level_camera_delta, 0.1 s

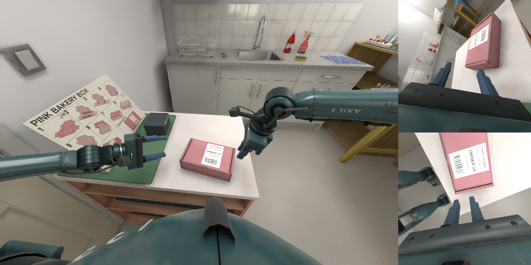R 147 369 291, -20 98 7, 31 0 95, 24. L -137 379 324, 83 31 47, -12 91 -39, 60. Base. Head 6 43. Camera 533, 0 69 73, 100 0 0

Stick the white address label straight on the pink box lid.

R536482491500500500536 L496495502 B500500500
